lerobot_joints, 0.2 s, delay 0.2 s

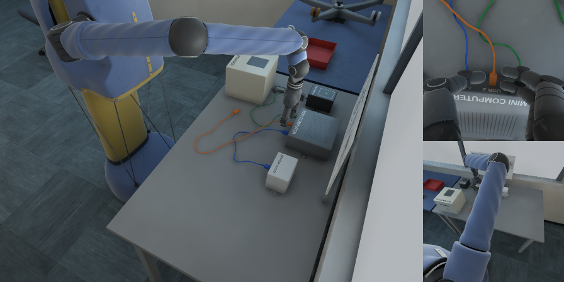R joints 107 -4 -117 69 -71 25 64, 865 169 64, 0 -2 -100, -15 99 -2, 28, tips 0 -26 160, 15 24 160, -15 24 160. Torso joints 580. Base. Camera 1153 -809 976, -39 55 -73, 82 57 -1
{"j1.pos": 107.0, "j2.pos": -3.7, "j3.pos": -116.7, "j4.pos": 68.6, "j5.pos": -71.0, "j6.pos": 24.9, "j7.pos": 63.6, "grip.pos": 18, "thumb_x.pos": 0.0, "thumb_y.pos": -26.4, "thumb_z.pos": 159.6, "index_x.pos": 15.2, "index_y.pos": 23.7, "index_z.pos": 160.0, "middle_x.pos": -15.2, "middle_y.pos": 24.2, "middle_z.pos": 159.8, "t1.pos": 579.7, "forward.pos": 0.0, "left.pos": 0.0, "turn_left.pos": 0.0}

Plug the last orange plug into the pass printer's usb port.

{"j1.pos": 110.5, "j2.pos": 0.5, "j3.pos": -115.2, "j4.pos": 81.9, "j5.pos": -68.3, "j6.pos": 22.8, "j7.pos": 55.8, "grip.pos": 18, "thumb_x.pos": 0.0, "thumb_y.pos": -26.0, "thumb_z.pos": 158.8, "index_x.pos": 15.2, "index_y.pos": 24.3, "index_z.pos": 159.7, "middle_x.pos": -15.2, "middle_y.pos": 24.3, "middle_z.pos": 160.5, "t1.pos": 579.9, "forward.pos": 0.0, "left.pos": 0.0, "turn_left.pos": 0.0}
